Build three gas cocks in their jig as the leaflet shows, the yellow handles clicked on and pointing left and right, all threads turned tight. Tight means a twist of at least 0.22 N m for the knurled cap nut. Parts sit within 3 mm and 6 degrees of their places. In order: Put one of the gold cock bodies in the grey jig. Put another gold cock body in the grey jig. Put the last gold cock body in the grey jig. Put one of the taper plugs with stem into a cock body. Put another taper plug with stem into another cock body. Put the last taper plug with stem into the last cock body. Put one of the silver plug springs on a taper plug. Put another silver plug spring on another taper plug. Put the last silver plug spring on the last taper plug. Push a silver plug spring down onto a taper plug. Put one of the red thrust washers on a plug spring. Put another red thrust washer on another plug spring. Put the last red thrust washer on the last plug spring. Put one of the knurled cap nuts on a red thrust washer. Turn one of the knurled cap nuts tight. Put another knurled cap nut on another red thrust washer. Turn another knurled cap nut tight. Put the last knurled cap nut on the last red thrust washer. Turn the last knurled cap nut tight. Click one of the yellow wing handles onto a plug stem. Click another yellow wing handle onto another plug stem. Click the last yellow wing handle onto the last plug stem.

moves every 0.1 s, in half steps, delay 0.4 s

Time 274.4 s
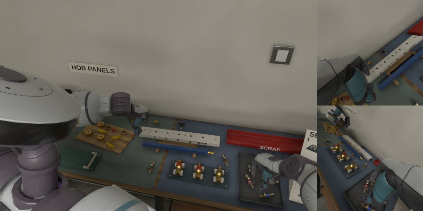C536 R597719417492599509482490598028t521524653i522591655m509554593e600622284 L472712490501600500468500405017t524468634i526417635m508446593e348669459

L397514572501450503500
L418548557499460502500e477498486
L444588537500472500500e488514487
L473600519502486501500e500526489
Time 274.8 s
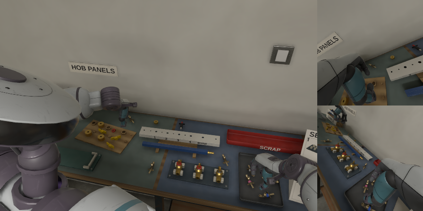C536 R597720416492599509482490598028t521524653i522591655m509554593e600622284 L450712505501600500504499400017t524468634i526417635m508446593e338664456

L491588505
L502554501
L501532498
L500512500
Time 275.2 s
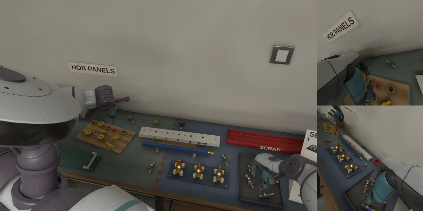C536 R597719416492599509482490598028t521524653i522591655m509554593e600622284 L433721517501600500533499406017t524468634i526417635m508446593e333664453

L498506499
hold
hold
L498494499504506484500
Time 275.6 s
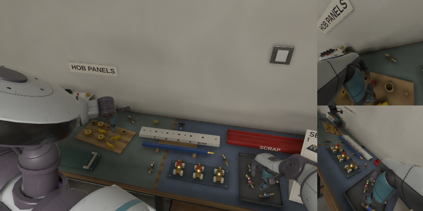C536 R597720416492599509482490598028t521524653i522591655m509554593e600622284 L432734518500600500535500406017t524468634i526417635m508446593e334668451

L494488498509512467500
L488494497513516451500
L489506495515520441500
L490520494514518445500
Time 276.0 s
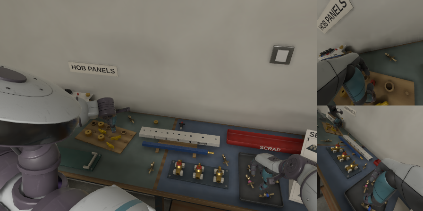C536 R597720416492599509482490598028t521524653i522591655m509554593e600622284 L431735518500600500535500406017t524468634i526417635m508446593e334668451

L493534495508514460500
L499540497503508477500
L502530501e497502497
L502514501
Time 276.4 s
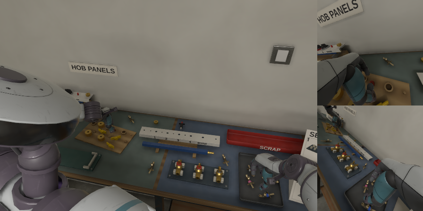C536 R597720416492599509482490598028t521524653i522591655m509554593e600622284 L432734518530595507525500403017t524468634i526417635m508446593e318660443

hold
L498502499
hold
Lt500499500
